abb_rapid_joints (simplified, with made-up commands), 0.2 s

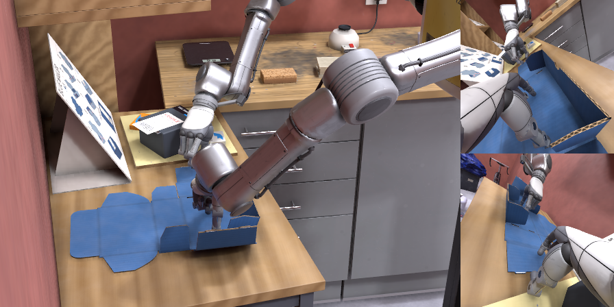R joints 58 63 -99 94 31 5 41, 638 -240 14, 14 19 -97, 57 79 24, 24, tips 15 23 122, 17 78 124, 7 47 80, -11 44 71. L joints 84 27 -130 62 8 35 70, 665 25 16, 1 -1 -100, 5 100 -1, 64, tips 10 4 133, 16 -105 135, 7 -47 71, -11 -45 63. Torso joints 863. Base. Camera 985 1333 911, -23 -85 -47, -96 27 -1
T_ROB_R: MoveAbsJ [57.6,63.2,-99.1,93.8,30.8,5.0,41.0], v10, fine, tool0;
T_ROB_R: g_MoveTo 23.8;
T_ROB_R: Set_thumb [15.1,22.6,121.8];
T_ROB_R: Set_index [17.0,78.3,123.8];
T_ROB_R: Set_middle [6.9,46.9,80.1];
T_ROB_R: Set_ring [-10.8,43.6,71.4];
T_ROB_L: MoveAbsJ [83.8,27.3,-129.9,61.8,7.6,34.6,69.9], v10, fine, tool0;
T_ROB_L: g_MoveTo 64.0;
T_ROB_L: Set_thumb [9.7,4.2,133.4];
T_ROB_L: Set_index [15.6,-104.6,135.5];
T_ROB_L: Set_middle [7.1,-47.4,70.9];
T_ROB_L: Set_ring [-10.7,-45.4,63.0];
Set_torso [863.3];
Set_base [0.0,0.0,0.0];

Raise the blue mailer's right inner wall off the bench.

T_ROB_R: MoveAbsJ [58.3,62.5,-100.3,92.8,31.2,5.5,41.4], v30, fine, tool0;
T_ROB_R: Set_thumb [15.3,22.6,121.9];
T_ROB_R: Set_middle [6.9,47.0,80.2];
T_ROB_R: Set_ring [-10.8,43.7,70.8];
T_ROB_L: MoveAbsJ [82.7,25.5,-131.2,59.2,7.7,35.2,70.1], v60, fine, tool0;
T_ROB_L: g_MoveTo 48.9;
T_ROB_L: Set_thumb [9.7,-0.8,134.4];
T_ROB_L: Set_index [16.6,-101.6,136.5];
T_ROB_L: Set_middle [7.1,-47.4,71.9];
T_ROB_L: Set_ring [-11.7,-45.4,63.0];
Set_torso [861.6];
Set_base [0.0,-0.1,0.0];
